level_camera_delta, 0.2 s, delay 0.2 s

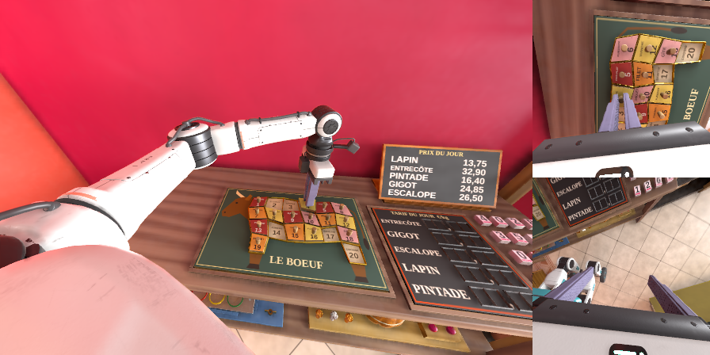R 465 195 -96, 0 100 0, 81 0 -59, 128. L 137 414 412, 0 100 0, 10 0 -100, 11. Base. Head 36 38. Camera 464, 0 62 79, 100 0 0

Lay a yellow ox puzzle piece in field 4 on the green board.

L500511500500500500489 B500500500 E499500
